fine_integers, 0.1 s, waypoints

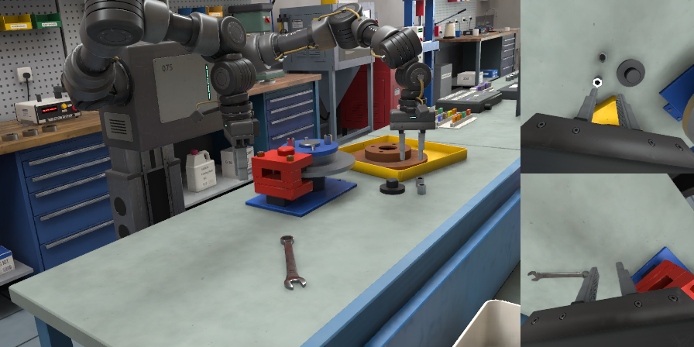R 460 -160 142, 0 0 -100, -79 61 0, 32. L 645 301 87, -1 0 -100, -89 -46 1, 34. Base. Camera 1210 -950 459, -63 72 -29, 76 64 -7
45988,-15993,14189,13907,-28125,-26,3204,64470,30074,8737,26799,-16289,-55,3405,0,0,0

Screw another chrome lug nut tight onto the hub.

45991,-15990,14182,13954,-28093,-70,3204,66117,31065,6713,27701,-14756,76,3405,0,0,5
